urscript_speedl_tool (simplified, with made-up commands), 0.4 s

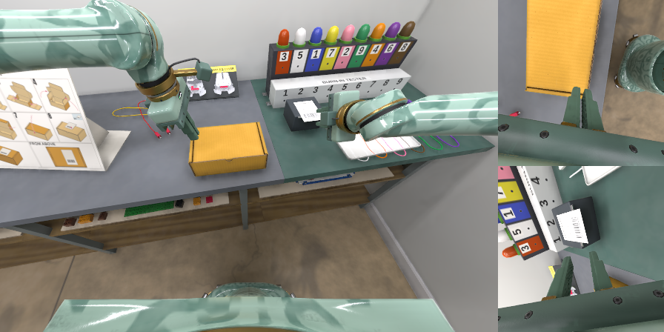R 212 323 406, -11 62 78, 8 79 -61, 26. L -139 298 313, 17 98 9, 4 9 -100, 5. Base. Head 0 54. Camera 470, 0 81 58, 100 0 0

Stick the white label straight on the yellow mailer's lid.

right: speedl(in_tool([0.050, 0.011, 0.064, 0.44, -0.10, -0.10]), a=5)
right: rq_move(195)
left: speedl(in_tool([0.000, 0.000, 0.000, 0.00, 0.00, 0.00]), a=5)
left: rq_move(238)
set_base([0.000, 0.000, 0.000])
set_head([0.00, 0.00])
